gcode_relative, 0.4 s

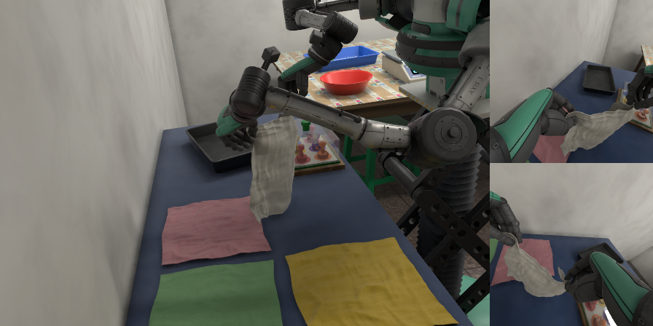R 405 3 254, 15 21 -97, 81 -59 0, 0, tips 15 42 123, 22 55 126, 4 51 124, -13 49 122, -27 51 109. L 522 123 255, -38 -44 -81, -75 67 -1, 0, tips 18 -48 123, 22 -62 127, 4 -48 126, -12 -47 122, -28 -49 109. Base. Camera 588 973 608, -5 -90 -44, -99 11 -11

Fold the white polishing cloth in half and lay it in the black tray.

T1 G91 G1 X11.0 Y-2.9 Z8.4 A0.0 B0.1 C0.5 S0.0
T2 G91 G1 X-4.4 Y8.8 Z8.7 A0.0 B0.0 C5.4 S0.0
